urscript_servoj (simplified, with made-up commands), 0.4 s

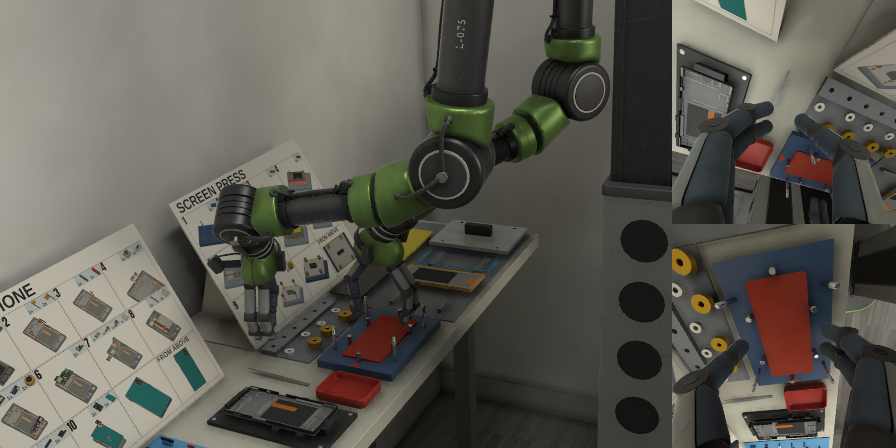R joints -56 -6 83 -40 -60 -105, 334 45 870, 1 0 -100, -100 6 -1, 79, tips 0 -49 146, 12 47 147, -12 47 147. L joints 8 -1 81 41 -77 91, 465 208 893, 0 0 -100, 31 -95 0, 23, tips 0 21 146, 12 -20 147, -12 -20 147. Torso joints 843. Base. Camera -354 1346 1599, 47 -80 -36, -87 -48 -8
right: servoj([-0.9788, -0.1040, 1.4452, -0.6975, -1.0508, -1.8336])
right: rq_move(96)
right: set_thumb([0.000, -0.049, 0.146])
right: set_index([0.012, 0.047, 0.147])
right: set_middle([-0.012, 0.047, 0.147])
left: servoj([0.1479, -0.0096, 1.4178, 0.7120, -1.3399, 1.5890])
left: rq_move(208)
left: set_thumb([0.000, 0.021, 0.146])
left: set_index([0.012, -0.020, 0.147])
left: set_middle([-0.012, -0.020, 0.147])
set_torso([0.843])
set_base([0.000, 0.000, 0.0000])

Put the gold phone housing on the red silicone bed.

right: servoj([-0.9007, -0.1799, 1.5833, -0.7097, -1.2626, -1.6783])
right: rq_move(93)
right: set_index([0.012, 0.048, 0.147])
right: set_middle([-0.012, 0.048, 0.147])
left: set_thumb([0.000, 0.020, 0.146])
left: set_index([0.012, -0.019, 0.147])
